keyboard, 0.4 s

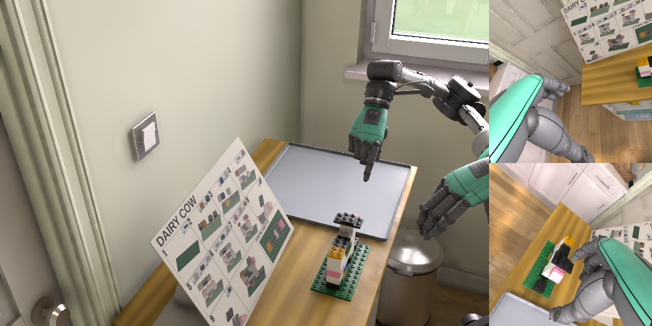R 269 677 1014, -1 100 0, -44 -1 -90, 54, tips 16 0 125, 15 94 126, 6 44 74, -10 40 66, -22 39 59. L 329 562 663, 0 100 0, 100 0 2, 96, tips 15 12 123, 21 -106 124, 4 -106 125, -13 -107 122, -28 -104 102. Base. Camera 909, -2 54 84, 100 5 0

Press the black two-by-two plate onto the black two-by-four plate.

R> d6 w5
